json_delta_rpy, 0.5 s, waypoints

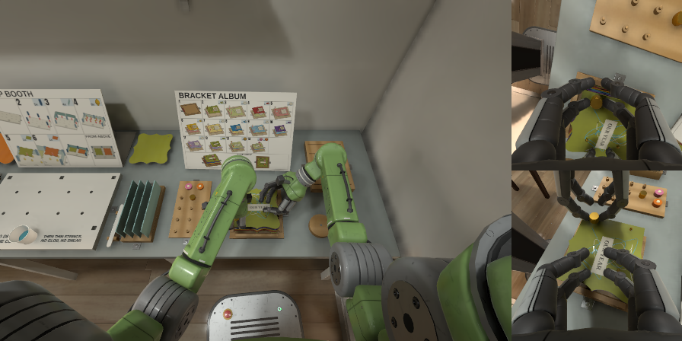R 421 -75 77, -17 68 -71, 97 25 1, 20, tips 19 -18 147, 18 18 147, -18 18 147, -18 -18 147. L 387 45 69, -3 14 -99, 98 19 0, 8, tips 18 13 145, 18 -11 144, -18 -17 146, -18 17 146. Base. Head -5 57. Camera 100 -7 785, 54 -5 -84, -9 -100 0

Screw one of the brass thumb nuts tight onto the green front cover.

{"right": {"position": {"x": -2.4, "y": 0.5, "z": -5.7}, "rotation": {"roll": 0.0, "pitch": 0.3, "yaw": -0.1}, "thumb": {"thumb_x": 0.0, "thumb_y": -0.1, "thumb_z": 0.0}, "index": {"index_x": 0.0, "index_y": 0.5, "index_z": -0.4}, "middle": {"middle_x": 0.0, "middle_y": 4.2, "middle_z": 1.3}, "ring": {"ring_x": 0.0, "ring_y": -7.6, "ring_z": 2.3}}, "left": {"position": {"x": 17.3, "y": -6.2, "z": -0.5}, "rotation": {"roll": -0.1, "pitch": -0.3, "yaw": -62.8}, "grip": 0.08, "thumb": {"thumb_x": 0.0, "thumb_y": 3.5, "thumb_z": 0.0}, "index": {"index_x": 0.0, "index_y": -4.6, "index_z": 0.1}, "middle": {"middle_x": 0.0, "middle_y": 1.7, "middle_z": -0.9}, "ring": {"ring_x": 0.0, "ring_y": -1.5, "ring_z": -1.0}}, "base": {"forward": -0.1, "left": 0.0, "turn_left": 0.0}}
